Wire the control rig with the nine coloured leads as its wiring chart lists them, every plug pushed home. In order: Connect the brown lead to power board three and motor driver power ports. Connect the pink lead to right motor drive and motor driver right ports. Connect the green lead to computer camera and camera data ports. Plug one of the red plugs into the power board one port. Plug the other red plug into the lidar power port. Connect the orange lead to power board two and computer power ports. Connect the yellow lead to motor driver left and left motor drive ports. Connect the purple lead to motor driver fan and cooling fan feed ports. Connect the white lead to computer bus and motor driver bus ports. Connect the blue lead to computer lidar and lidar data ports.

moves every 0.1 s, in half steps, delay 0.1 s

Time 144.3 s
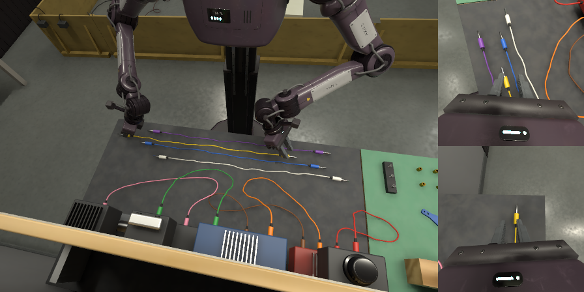C562 R385710382443582503509502600024e403635463 L553709353547582466450493414030e609640398

R485524511504514501500 L497526508499492502500
R493514507503508499500 L499516504499496502500
R497508505502504501500 L502508504499498502500
hold
hold
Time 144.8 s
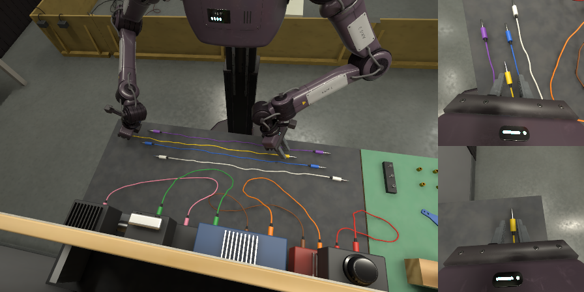C562 R382714383443582510517500599024e405637461 L552713354547582467454491412030e608641397

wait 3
R504498501
L502500501
hold
R502498501
hold
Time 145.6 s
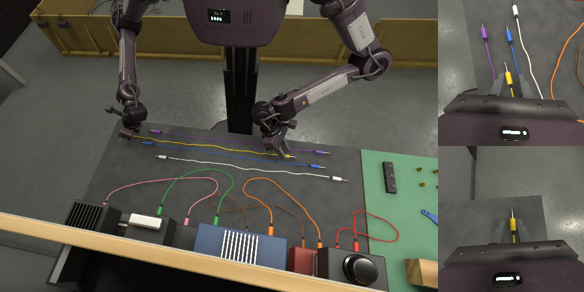C562 R382714383443582510516500599024e404637461 L552713354547582467454491412030e608641397

L502500501
R504504505498502499500 L503504502504502498500
R504512508 L503510502508504496500
R504518508 L503518502509504494500
R502520504 L503522499509504494500
R499516502 L503520499
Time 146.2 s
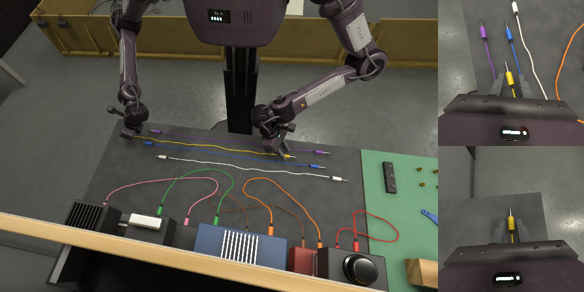C562 R383718384444582510517500598024e404637460 L553717354550582471451499413030e605643399

R500510500 L500516500
hold
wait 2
R503498502500500500476 L502500501500500500470
hold
hold
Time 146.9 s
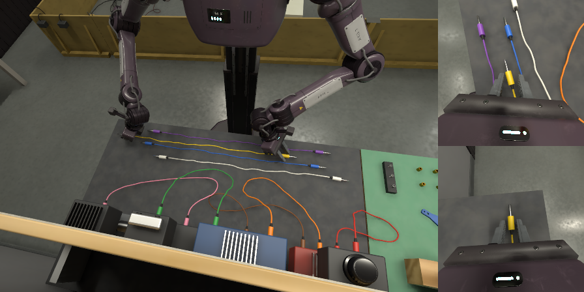C562 R383719384444582510517500598024e403637460 L553719353550582471451500413030e605643398

hold
hold
hold
R501490503 L503492502
R501476503 L503478502
